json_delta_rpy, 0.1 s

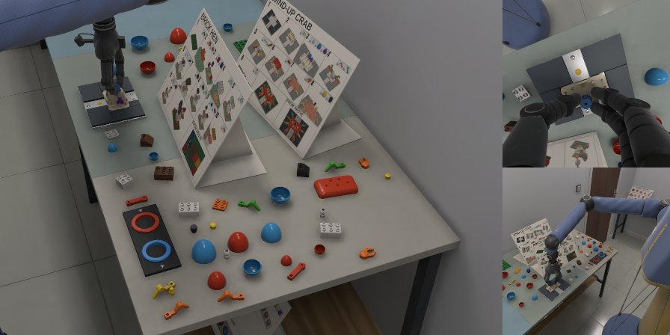R 764 135 865, 0 0 -100, 75 66 0, 14, tips 0 -19 176, 15 17 177, -15 18 178. Base. Camera -178 -1279 1999, 55 51 -66, 69 -73 1

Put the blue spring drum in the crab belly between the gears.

{"arm": {"position": {"x": 0.2, "y": -0.3, "z": -1.5}, "grip": 0.00}}
